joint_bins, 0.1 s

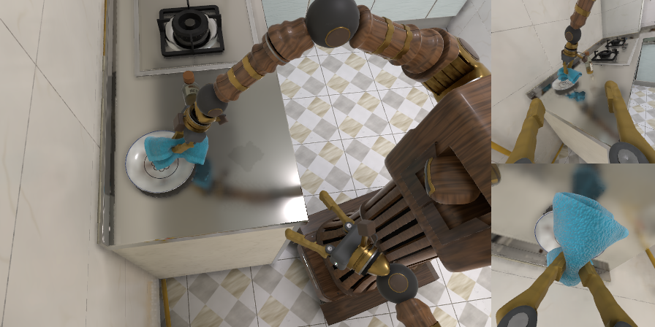R joints 123 14 -4 78 -10 -14 5, 641 -382 119, 48 -10 -87, 19 98 0, 12. L joints 79 39 86 126 5 25 74, 432 -61 234, 43 -88 -19, -90 -44 0, 100. Torso joints 357. Camera 649 81 964, -17 -38 -91, -94 35 3

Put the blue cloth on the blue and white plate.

122 127 129 115 130 122 130 17 128 128 128 128 128 128 128 255 128
